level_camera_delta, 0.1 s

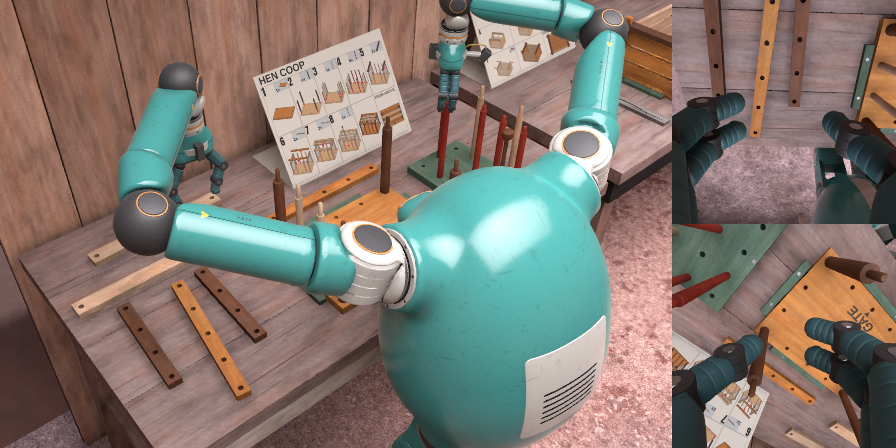R 234 855 1401, -1 100 -1, -9 -1 -100, 30, tips 0 -24 145, 12 23 146, -12 23 146. L -267 855 1075, -1 100 0, 79 1 62, 56, tips 0 37 146, 12 -36 147, -12 -36 147. Base. Camera 1179, -1 65 76, 100 1 0

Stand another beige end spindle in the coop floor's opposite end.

R545506529501500499501t500500500i500500500m500500500 L500501500500500500499t500500500i500500500m500500500 B500500500
